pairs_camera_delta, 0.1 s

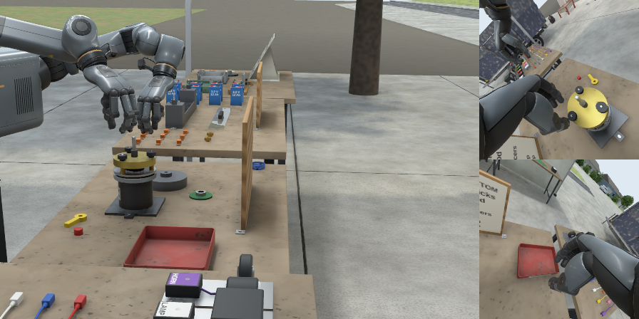R -271 -79 1388, -1 96 27, 77 18 -61, 33, tips 17 22 123, 26 71 125, 6 72 125, -13 41 67. L -239 -89 1658, 0 96 27, 31 -26 92, 32, tips 17 -23 124, 26 -72 125, 6 -71 125, -13 -40 67. Base. Camera 591, 1 -96 -27

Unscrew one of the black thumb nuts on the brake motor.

R: position x=+0 y=+0 z=+0 thumb thumb_x=+0 thumb_y=+0 thumb_z=+1 index index_x=+0 index_y=+0 index_z=+0 middle middle_x=+0 middle_y=+0 middle_z=+0 ring ring_x=+0 ring_y=+0 ring_z=+0 | L: position x=+0 y=+7 z=-5 rotation rx=+0.1 ry=+0.6 rz=+0.2 grip=+1 thumb thumb_x=+0 thumb_y=+0 thumb_z=+0 index index_x=+0 index_y=+0 index_z=+0 middle middle_x=+0 middle_y=+0 middle_z=+0 ring ring_x=+0 ring_y=+0 ring_z=+0 | base forward=+0 left=+0 turn_left=+0.0
